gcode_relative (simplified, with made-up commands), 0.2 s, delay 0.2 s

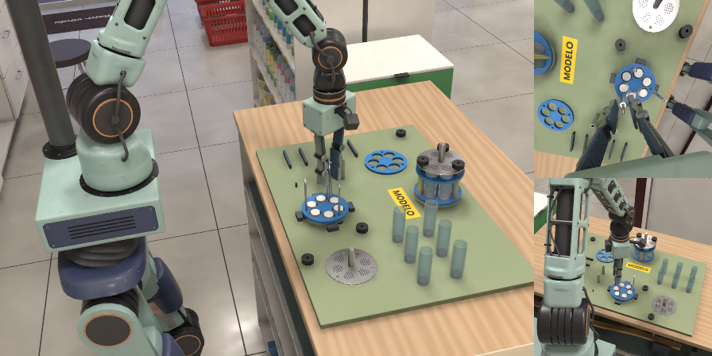R 454 20 90, 0 2 -100, -87 -49 -1, 23. Base. Camera 148 -1032 832, 13 82 -56, 98 -20 -7

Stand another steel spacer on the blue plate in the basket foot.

G91 G1 X0.1 Y8.9 Z21.1 A-0.4 B0.0 C0.0 S23.4
